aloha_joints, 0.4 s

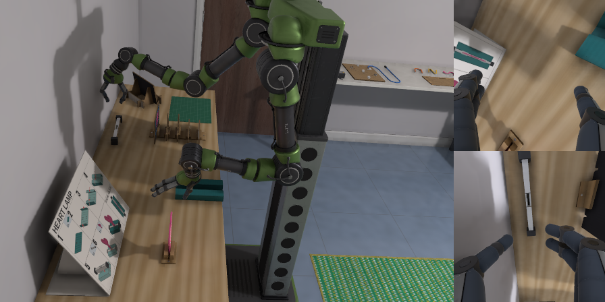R joints 20 35 72 16 -71 156, 703 -411 205, 0 0 -100, -100 -7 0, 46, tips 0 -32 145, 12 31 147, -12 31 147. L joints 1 -21 122 23 -105 20, 397 165 99, 56 -14 -82, -78 -43 -46, 126, tips 0 75 145, 12 -74 147, -12 -74 147. Torso joints 705. Base. Camera 345 1438 1098, -10 -85 -53, -99 5 10
[0.024, -0.361, 2.135, 0.407, -1.838, 0.354, 1.00, 0.000, 0.075, 0.145, 0.012, -0.074, 0.147, -0.012, -0.074, 0.147, 0.341, 0.614, 1.261, 0.279, -1.231, 2.724, 0.36, 0.000, -0.032, 0.145, 0.012, 0.031, 0.147, -0.012, 0.031, 0.147, 0.705, 0.000, 0.000, 0.000]

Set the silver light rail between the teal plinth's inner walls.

[0.024, -0.360, 2.134, 0.407, -1.838, 0.354, 1.00, 0.000, 0.075, 0.145, 0.012, -0.074, 0.147, -0.012, -0.074, 0.147, 0.342, 0.602, 1.219, 0.286, -1.180, 2.706, 0.37, 0.000, -0.033, 0.145, 0.012, 0.031, 0.147, -0.012, 0.031, 0.147, 0.705, 0.000, 0.000, 0.000]
